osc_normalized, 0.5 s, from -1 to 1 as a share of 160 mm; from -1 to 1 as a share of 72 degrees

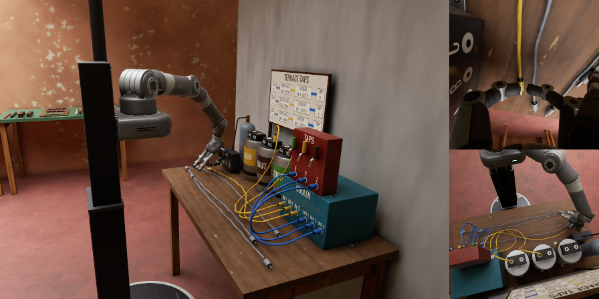R 563 494 41, -11 13 -99, -95 -29 7, 9, tips 0 -18 157, 30 122 159, 0 14 158, -30 119 162. Base. Camera -150 -1258 696, 40 87 -28, 91 -41 2

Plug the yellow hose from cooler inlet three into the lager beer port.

[0.022, 0.016, -0.211, 0.001, -0.023, 0.050, 0.83, 0.000, -0.029, 0.015, 0.000, 0.035, -0.030, 0.000, 0.043, 0.023, 0.000, 0.016, -0.014, 0.000, 0.000, 0.000]
